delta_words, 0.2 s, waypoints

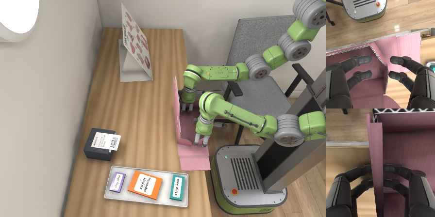R 166 977 776, -3 100 0, 5 0 -100, 6, tips 19 -12 130, 18 10 129, -18 10 130, -18 -12 131. L 215 909 549, 0 100 0, -21 0 -98, 35, tips 18 26 130, 18 -26 131, -18 -26 131, -18 26 131. Base. Camera 976, 4 79 62, 100 -5 0

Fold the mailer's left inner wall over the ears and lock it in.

R left 1 down 4 away 1 tipaway 0 close 6t500502499i500498500m500496498r500505498 L right 3 up 6 near 4 cw 7 open 1t500500501i500500500m500500500r500500499 B500500500
